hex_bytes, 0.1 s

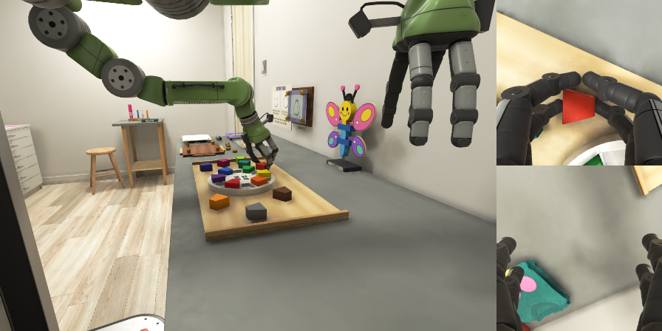R 213 40 325, 0 100 0, 28 0 96, 126, tips 18 -74 147, 18 74 147, -18 74 147, -18 -74 147. L 59 217 845, 35 90 27, 61 0 -79, 1, tips 18 10 142, 18 -6 141, -18 -24 146, -18 24 146. Base. Camera 258, 0 27 96, 100 2 0

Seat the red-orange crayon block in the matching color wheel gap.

80080080080080080000080080080080080080080080080080080080083881177E7E97FB835C88800800800800800800800800800800800800800800800
